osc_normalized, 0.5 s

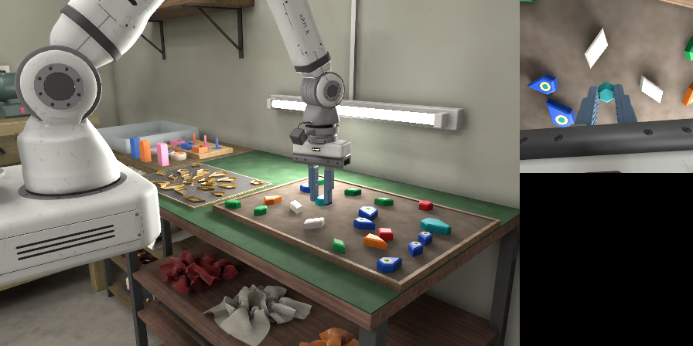R 524 -82 60, 0 0 -100, -40 92 0, 21. Base. Camera -53 -733 355, 53 81 -27, 83 -55 -3

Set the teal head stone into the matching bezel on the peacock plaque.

[-0.178, 0.689, 0.032, 0.001, 0.000, 0.110, 0.80, 0.000, 0.000, 0.000]
